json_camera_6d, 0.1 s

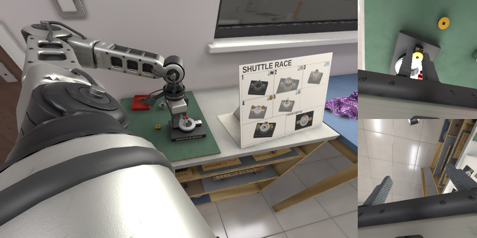R 299 70 34, 0 71 70, -57 -58 58, 110. L -14 11 521, 0 71 70, -31 -67 68, 20. Base. Head 55 45. Camera 446, 0 -71 -70
{"right": {"position": [0.299, 0.070, 0.034], "rotation": [-0.818, 0.404, -0.409, -0.575, -0.576, 0.581], "gripper": 0.110}, "left": {"position": [-0.014, 0.011, 0.521], "rotation": [-0.951, 0.219, -0.218, -0.309, -0.666, 0.679], "gripper": 0.020}, "base": [0.000, 0.000, 0.000], "head": [0.958, 0.779]}

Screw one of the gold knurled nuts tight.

{"right": {"position": [0.299, 0.070, 0.035], "rotation": [-0.818, 0.404, -0.409, -0.575, -0.576, 0.581], "gripper": 0.110}, "left": {"position": [-0.014, 0.010, 0.520], "rotation": [-0.956, 0.210, -0.205, -0.293, -0.675, 0.677], "gripper": 0.033}, "base": [0.000, 0.000, 0.000], "head": [0.958, 0.779]}
